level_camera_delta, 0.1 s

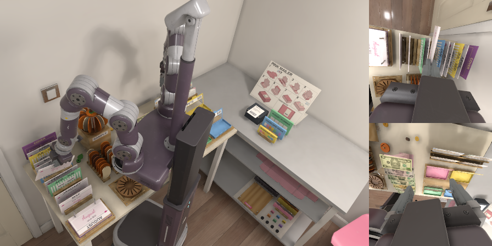R 38 1063 1367, 0 100 0, 44 1 90, 94. L -426 1150 799, -36 93 5, -64 -29 71, 3. Base. Camera 1434, 9 71 70, 99 -13 0

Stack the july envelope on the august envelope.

R500500500500500500500 L495495485502500519497 B500500500
